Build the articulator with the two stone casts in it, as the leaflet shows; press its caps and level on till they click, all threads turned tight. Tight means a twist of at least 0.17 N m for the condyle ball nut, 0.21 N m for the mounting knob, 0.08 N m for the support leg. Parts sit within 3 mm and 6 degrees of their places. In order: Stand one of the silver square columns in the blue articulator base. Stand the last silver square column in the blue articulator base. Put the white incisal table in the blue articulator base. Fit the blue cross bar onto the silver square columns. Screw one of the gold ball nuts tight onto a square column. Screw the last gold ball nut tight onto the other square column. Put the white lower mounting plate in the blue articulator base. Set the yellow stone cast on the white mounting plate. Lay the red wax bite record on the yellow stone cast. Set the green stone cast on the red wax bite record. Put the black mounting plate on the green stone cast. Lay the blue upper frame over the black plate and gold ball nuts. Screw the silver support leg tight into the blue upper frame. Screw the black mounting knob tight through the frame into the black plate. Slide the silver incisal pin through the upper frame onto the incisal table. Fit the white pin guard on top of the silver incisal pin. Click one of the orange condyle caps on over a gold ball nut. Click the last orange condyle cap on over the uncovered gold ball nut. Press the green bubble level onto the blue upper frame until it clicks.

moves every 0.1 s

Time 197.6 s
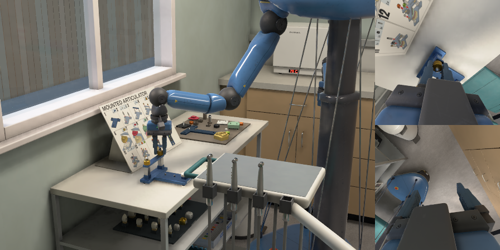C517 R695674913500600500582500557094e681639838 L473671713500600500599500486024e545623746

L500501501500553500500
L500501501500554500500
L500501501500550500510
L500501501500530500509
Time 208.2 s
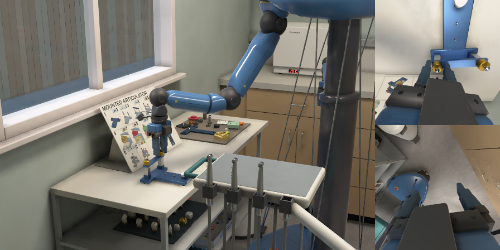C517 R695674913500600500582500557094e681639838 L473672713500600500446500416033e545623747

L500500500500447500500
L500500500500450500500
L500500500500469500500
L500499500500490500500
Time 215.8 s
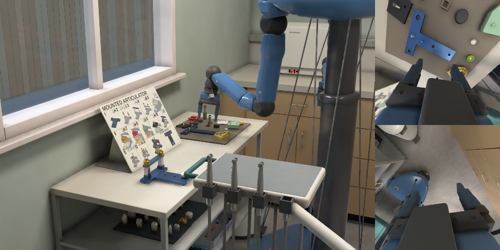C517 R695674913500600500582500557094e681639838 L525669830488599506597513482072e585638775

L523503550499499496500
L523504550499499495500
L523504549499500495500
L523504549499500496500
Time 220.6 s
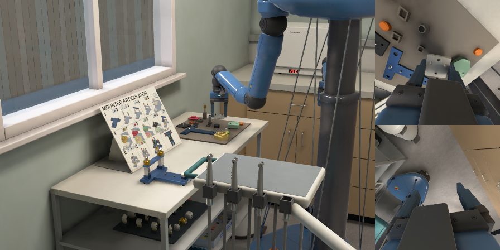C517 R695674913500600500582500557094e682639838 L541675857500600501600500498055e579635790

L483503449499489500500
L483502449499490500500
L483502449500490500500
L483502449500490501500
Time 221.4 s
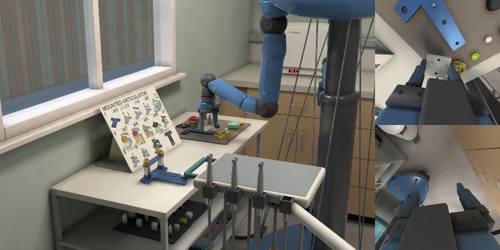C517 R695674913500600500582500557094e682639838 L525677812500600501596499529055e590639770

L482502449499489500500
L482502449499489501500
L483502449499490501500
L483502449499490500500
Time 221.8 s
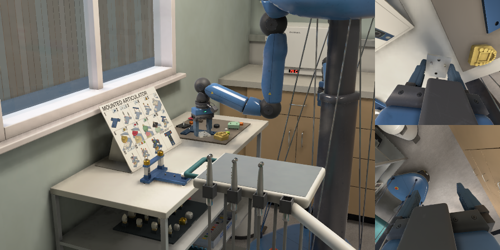C517 R695674913500600500582500557094e682639838 L518678793500600501591500542055e592639768

L482502449499490500500
L482503449499490500500
L482503449499490500500
L482502449499490500500
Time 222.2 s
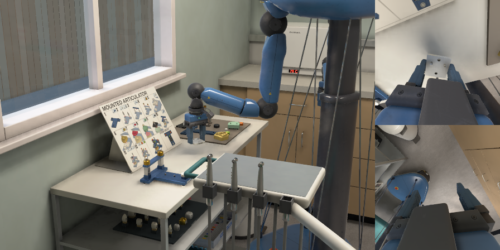C517 R695674913500600500582500557094e682639838 L511679770500600501583499556055e587639768

L482501449499489500500
L482501449499489500500
L482502449499490500500
L482502449499490501500
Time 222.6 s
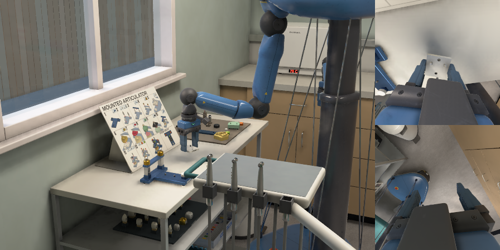C517 R695674913500600500582500557094e682639838 L502679745501600501572499570055e577638764

L482502448499490501500
L482502449499490500500
L481501449499490500500
L482501449500490500500
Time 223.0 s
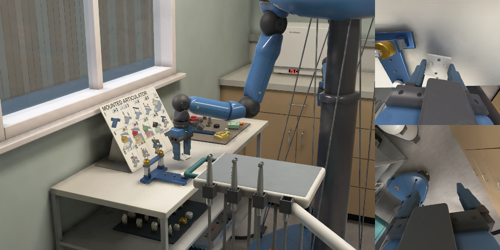C517 R695674913500600500582500557094e682639838 L495680725500600500561500579055e565634756

L482501449500490500500
L483501451499490500500
L485501457499491501500
L488501465499493501500
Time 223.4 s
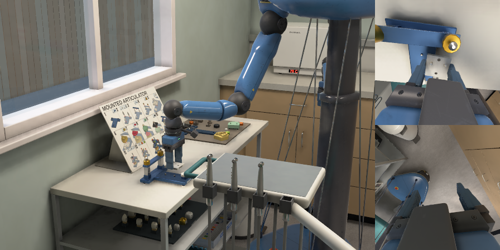C517 R695674913500600500582500557094e682639838 L487681701500600501547499588055e554627744

L491500476499495500500
L494499485500497500500
L497500491500498500500
L499500495
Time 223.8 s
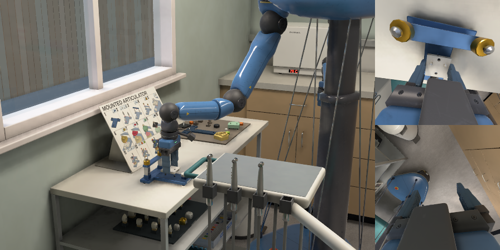C517 R695674913500600500582500557094e682639838 L484681694500600501543499590055e550623739

L499499498
hold
hold
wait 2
L500504500
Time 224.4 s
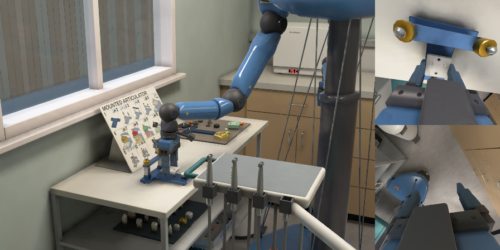C517 R695674913500600500582500557094e681639838 L484681693500600500542500591055e549623739

L500508501
L500508501499500500500
L500505500
L501504500
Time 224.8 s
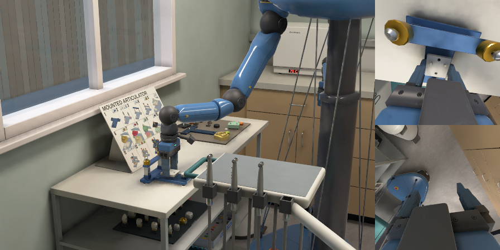C517 R695674913500600500582500557094e681639838 L484685693500600499542500591055e549623739

L501505500
L500505500
L500504500
L500502500
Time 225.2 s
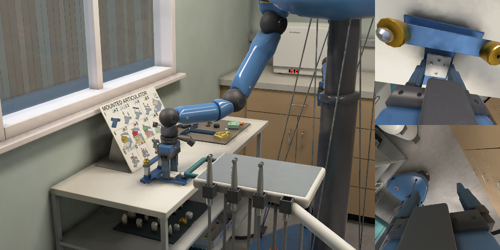C517 R695674913500600500582500557094e681639838 L484687693500600499542500591055e549623739

L500501500
hold
hold
L500501500500500499517
hold
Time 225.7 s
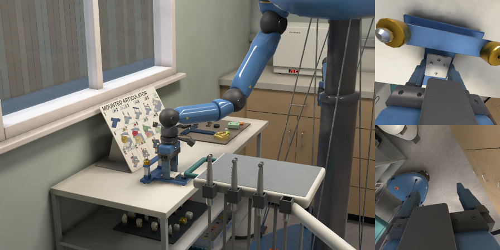C517 R695674913500600500582500557094e681638838 L484687693500600500542500591055e549623739

L500501500500500500500
hold
hold
hold
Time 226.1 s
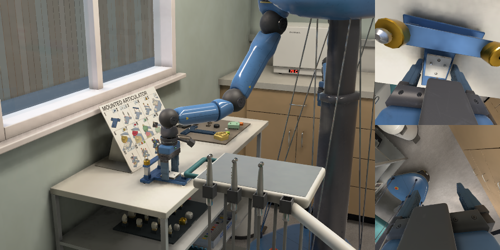C517 R695674913500600500582500557094e681639838 L484687693501600500542500591072e549623739

L500494500
L500486500
L503477505500499500500
L507468514500497500500
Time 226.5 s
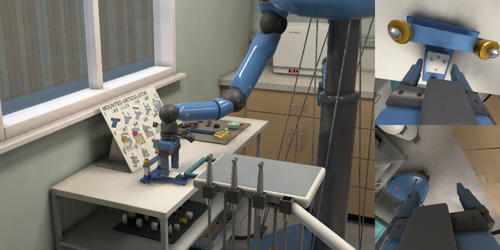C517 R695674913500600500582500557094e681639838 L484683694501600500542500591072e550624740

L512470526500493500500
L519481539500489500500
L523492547500488500500
L524499550500488500500
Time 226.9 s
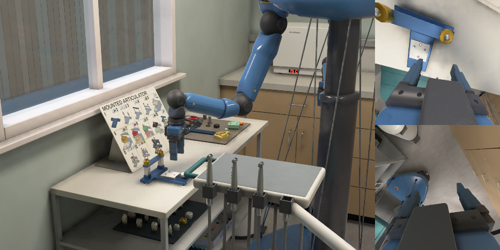C517 R695674913500600500582500557094e681639838 L492672710500600499528501596072e559631749

L524503550501487499500
L524504550501487499500
L524503550501487500500
L524503550501487500500
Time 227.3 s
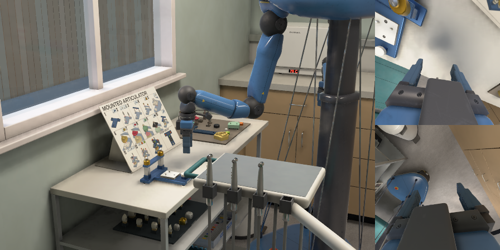C517 R695674913500600500582500557094e681639838 L502673732500600499509501600072e574637761

L524503550501487500500
L523503550500487500500
L523503550500487500500
L524503549501487500500
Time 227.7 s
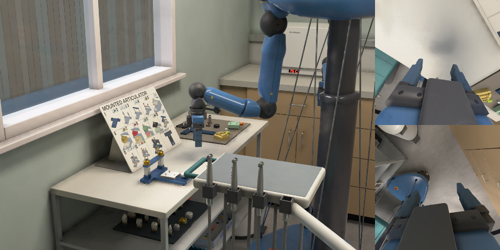C517 R695674913500600500582500557094e681639838 L513674754500600499489501599072e588639768

L524503549501487500500
L524503550501487500500
L524503550501487500500
L524503550501487499500
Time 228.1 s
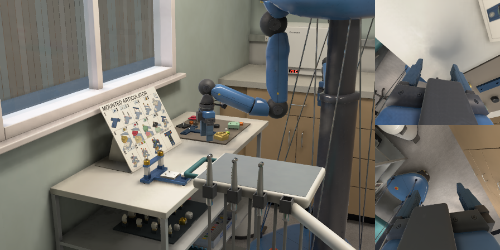C517 R695674913500600500582500557094e681639838 L524675776500600499469501595072e600638767

L524503550501487499500
L524503550501487500500
L523503549502487500500
L522504547502487500500
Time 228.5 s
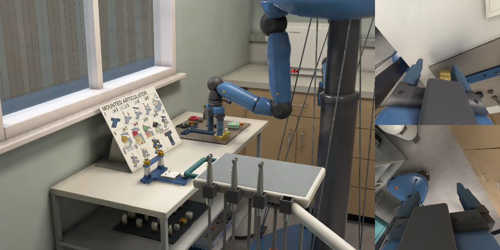C517 R695674913500600500582500557094e681639838 L534677798500600499451501587072e603638762

L519505541501489500500
L515506533501492500500
L510506523501494500500
L506506513
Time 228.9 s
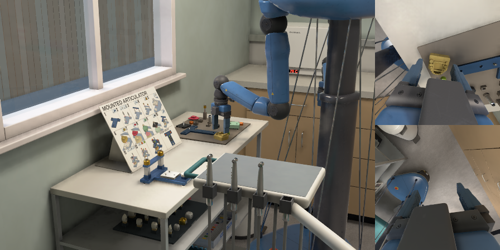C517 R695674913500600500582500557094e681639838 L541679812499600499439500579072e600638761

L503505506501499499500
hold
L500501500
hold
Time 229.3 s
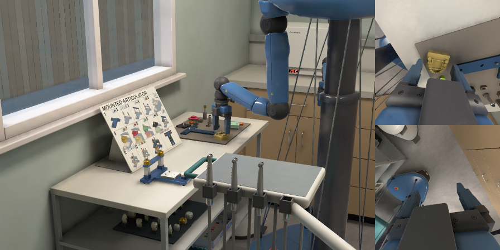C517 R695674913500600500582500557094e681639838 L542681813500600500439500579072e599638761

hold
hold
L500504500
L500509499
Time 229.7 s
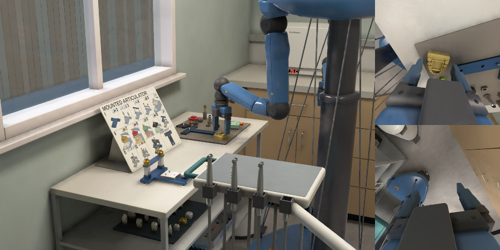C517 R695674913500600500582500557094e681639838 L542682813500600500439500579072e600638761

L499513499
L499515500
L500512500
L501507500
